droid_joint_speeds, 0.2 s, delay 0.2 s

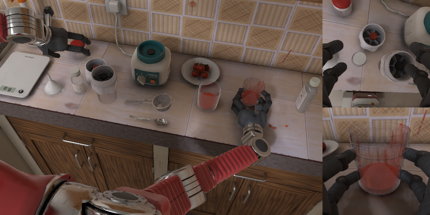R joints 34 6 55 45 77 -50 -22, 692 -476 900, 99 9 -6, 9 -100 0, 62, tips 18 -35 146, 18 43 146, -18 41 146, -18 -33 145. L joints 80 39 -86 108 -131 70 -8, 602 121 1079, 59 -13 -80, 7 -98 21, 92, tips 18 54 146, 18 -54 147, -18 -54 146, -18 54 147. Torso joints 560. Camera -71 -321 1746, 60 13 -79, 22 -98 0

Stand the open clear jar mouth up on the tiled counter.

[0.03, 0.04, 0.04, -0.17, 0.07, 0.00, -0.16, 0.62, 0.000, 0.000, 0.000, 0.000, 0.000, 0.000, 0.000, 0.000, 0.000, 0.000, 0.000, 0.000, 0.00, 0.00, 0.00, 0.00, 0.00, 0.00, 0.00, 0.27, 0.000, 0.000, 0.000, 0.000, 0.000, 0.000, 0.000, 0.000, 0.000, 0.000, 0.000, 0.000, 0.000]
